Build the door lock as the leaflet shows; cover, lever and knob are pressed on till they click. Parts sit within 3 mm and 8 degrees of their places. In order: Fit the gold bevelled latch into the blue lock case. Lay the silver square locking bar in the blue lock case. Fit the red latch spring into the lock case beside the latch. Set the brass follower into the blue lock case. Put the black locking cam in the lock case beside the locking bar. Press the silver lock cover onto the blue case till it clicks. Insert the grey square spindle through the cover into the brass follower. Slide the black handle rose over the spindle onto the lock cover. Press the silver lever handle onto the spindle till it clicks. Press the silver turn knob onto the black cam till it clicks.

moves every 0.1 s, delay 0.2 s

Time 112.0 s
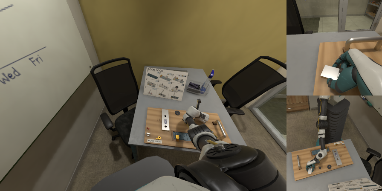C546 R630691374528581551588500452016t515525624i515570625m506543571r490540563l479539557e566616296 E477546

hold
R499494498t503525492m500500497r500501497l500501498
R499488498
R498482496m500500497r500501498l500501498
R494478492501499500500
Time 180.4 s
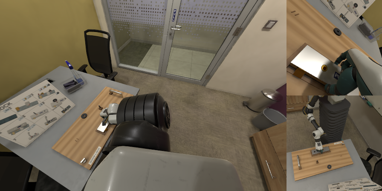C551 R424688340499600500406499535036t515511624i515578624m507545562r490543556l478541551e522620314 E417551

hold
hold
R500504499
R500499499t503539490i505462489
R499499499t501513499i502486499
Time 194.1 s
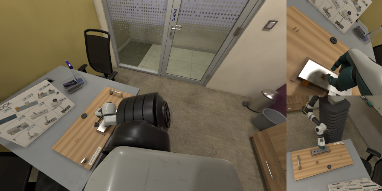C551 R423672332499600500409499541006t515531624i516562626m507543574r490540566l479539560e525619313 E417551

hold
hold
hold
hold
Ri499501500
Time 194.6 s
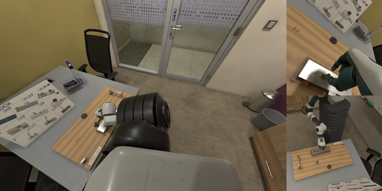C551 R423672332499600500409499541006t515531624i516562626m507543574r490540566l479539560e525619313 E417551

Rt500493502i499509502
Rt500479503i499524502
Rt500466501i499535500
Rt500465497i500533496
Rt501476496i501520496
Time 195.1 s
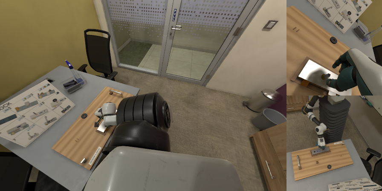C551 R423672332499600500409499541028t515518627i515579628m507543574r490540566l479539560e525619313 E417551

hold
hold
hold
R488492503499501501500t500511501i500492501
R475486508497501502500i500489501
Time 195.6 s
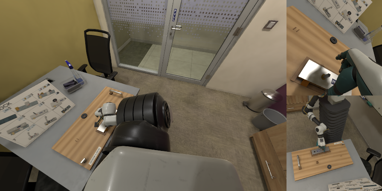C551 R423672332499600500409499541071t516488623i515605624m507543574r490540566l479539560e525619313 E417551

R460485514495502502500t500513500i500487500
R451490518493503502500t500510495i500487491
R446498520493503503500t499510492i499493495
R446506520493503504500t499505493i500495492
R447513518493503504500t500503494
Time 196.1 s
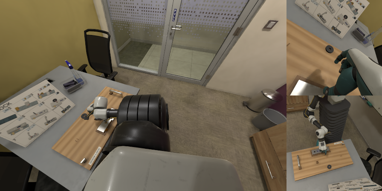C551 R406668338496600492410500544044t516506622i515586621m507543574r490540566l479539560e512621317 E417551

R450518517493503504500t500502499i500497499
R454524516494503504500t499501498i500500499
R459528516495502503500
R467528512497502503500t500500498
R476524508498502502500
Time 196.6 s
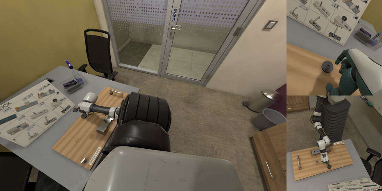C551 R382675346490597480412500548038t515510616i515583616m507543574r490540566l479539560e483622313 E417551

R487516504
R496505501500501501500
hold
R502498499
hold
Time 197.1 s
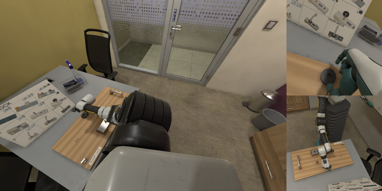C551 R371686350486596476413500550038t515511614i515583615m507543574r490540566l479539560e466617310 E417551

R501502497
R501511494
R501517492
R501513494
R500504497
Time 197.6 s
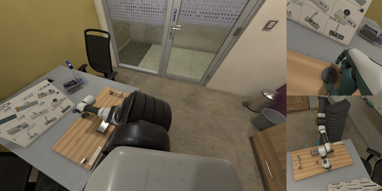C551 R371689349486596476413500550038t515511614i515583615m507543574r490540566l479539560e465617309 E417551

R501500499
hold
hold
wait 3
R502497499
R503497499
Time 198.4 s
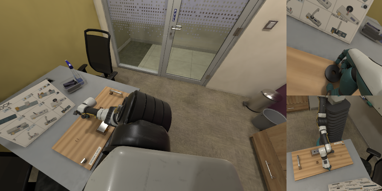C551 R371692348486596476413500550038t515511614i515583615m507543574r490540566l479539560e463617308 E417551

hold
R501497499500499500500
hold
hold
R501499498
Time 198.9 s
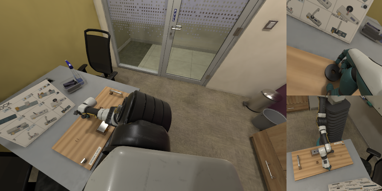C551 R372692348486596476413500549038t515511614i515583615m507543574r490540566l479539560e464617308 E417551

R501500498
R501502498
R501503499
R501504499t501506494i501492492
Rt501512493i501488493
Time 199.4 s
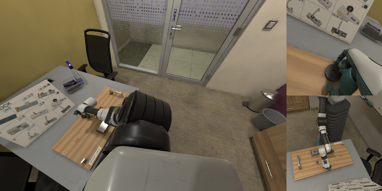C551 R372692348486596476413500549038t515510614i515583615m507543574r490540566l479539560e463617308 E417551

R500503499t501512494i501489494
Rt499500500i499502501l500500499
R501499498t499501501i500500501m500500497r500500497l500500498
R501501498i500499500l501500497
R502502498t500503500i500496499m500500497r500500497
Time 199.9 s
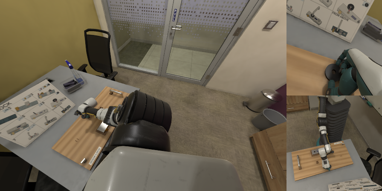C551 R372694348486596476413500549028t516517608i516576609m507543574r490540566l479539559e462616308 E417551

R502503498t501504498i501495497m500500497r500500497l501501497
Rm500500497
R501503498t500507498i501493497m500500497r500500497l500500498
R501503498i501494498m500500497r500501497l500500498
Rm500500497l500500498
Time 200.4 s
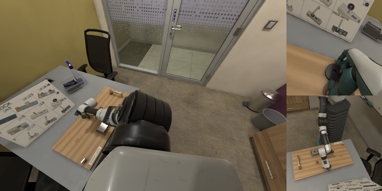C551 R372694348486596476413500549027t517518607i516575608m507543569r490540561l479540555e461616308 E417551

Rm500500497r500501498l500501498
hold
Rm500501498r500501498l500501498
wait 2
R501499498m500501499r499501499l500501499
R501494498
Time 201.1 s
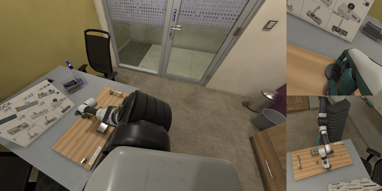C551 R372694348487596476413500549026t517518606i516575607m507544564r490541557l478541552e460615308 E417551

R501489499
R502484499
R511478496500498500500
R521472493500496500500
R533468490500494500500
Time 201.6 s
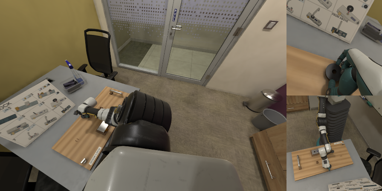C551 R372691348487596476413500549027t516518607i516575607m507545562r490542556l478542551e465617308 E417551

R540467487500493500500
R545470485500492500500
R548475484499491500500
R551481483499490500500
R551486482499490500500
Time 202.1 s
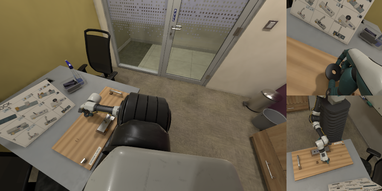C551 R388677343489596476409500541027t516518607i516575607m507545562r490542556l478542551e490622316 E417551

R552494482499490500500
R551502482499490500500
R543509485499491500500
R531511489499493500500
R518508494
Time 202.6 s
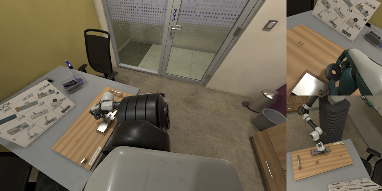C551 R415672335493596474403500524027t516518607i516575607m507545562r490542556l478542551e519609330 E417551

hold
hold
hold
hold
hold
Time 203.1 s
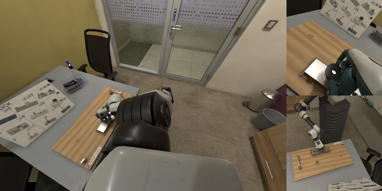C551 R424675332495596473402500518027t516518607i516575607m507545562r490542556l478542551e526604332 E417551

R498500500
hold
R498500499
Rt501506499r500501500
hold
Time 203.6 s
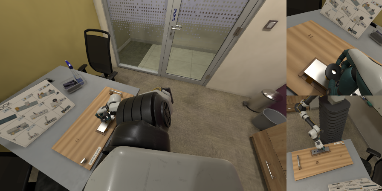C551 R423676332495596473402500518027t516518607i516575607m507545562r490542556l478542551e525604332 E417551

hold
R500500499500500499500
R500502498500500498500
R499503497500500497500
R499504498
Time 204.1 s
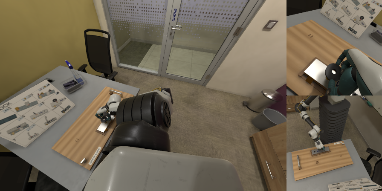C551 R423676332496596473402501518027t516518607i516575607m507545562r490543556l478542551e525605332 E417551

R499505499
R499505499
R499505499
R500505499
R500505499
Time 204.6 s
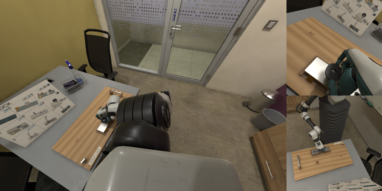C551 R423679332498596473402503518027t516518607i516575607m507545562r490543556l478542551e524608329 E417551

R499504499
R499504499
R500505499
R500505499
R499505499
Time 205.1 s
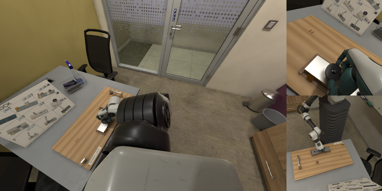C551 R423682332498596473402503518027t516518607i516575607m507545562r490543556l478542550e523610327 E417551

R499504499
R500505499
R500505499
R499505499
R499504499
